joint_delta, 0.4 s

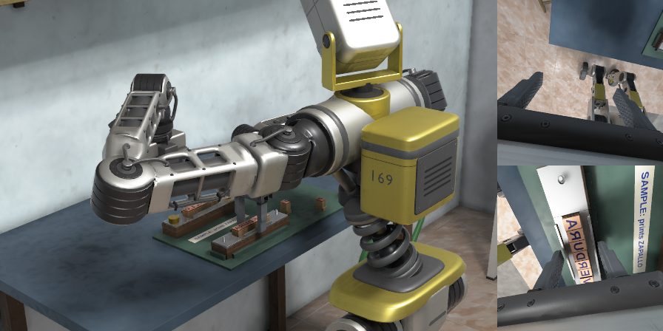R joints 66 27 -85 102 -113 89 -16, 393 -66 53, 0 -1 -100, 100 1 0, 54. L joints 109 81 -87 134 -73 103 -125, 287 295 272, 0 0 -100, 0 -100 0, 110. Torso joints 414. Base. Camera -811 1214 895, 64 -68 -37, -74 -68 -3

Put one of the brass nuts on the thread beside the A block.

R528602522574541514416500
